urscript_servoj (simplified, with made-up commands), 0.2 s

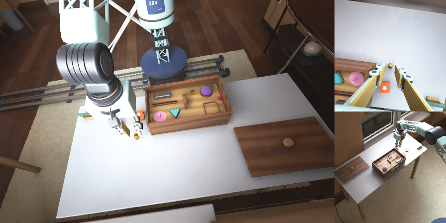R joints 10 70 52 0 57 -9, 1061 -185 808, 0 0 -100, -2 -100 0, 36. Torso joints 160. Camera 1353 -27 1363, -54 -2 -84, 13 99 -10
servoj([0.1771, 1.2300, 0.9141, -0.0019, 0.9964, -0.1546])
rq_move(203)
set_torso([0.160])

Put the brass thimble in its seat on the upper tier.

servoj([0.1771, 1.2462, 0.9109, -0.0019, 0.9837, -0.1545])
